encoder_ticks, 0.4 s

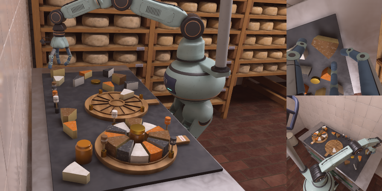R joints 23 62 47 3 65 112, 617 -265 880, -1 0 -100, -72 -70 1, 74, tips 0 -82 146, 23 13 146, -23 13 146. Torso joints 293. Base. Camera 723 1294 1359, -34 -86 -39, -94 33 8
2305,2755,2579,2078,2793,3324,74,0,-82,146,23,13,146,-23,13,146,293,0,0,2048

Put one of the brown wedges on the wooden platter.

2302,2774,2586,2079,2761,3326,74,0,-82,146,23,13,146,-23,12,147,293,0,0,2048
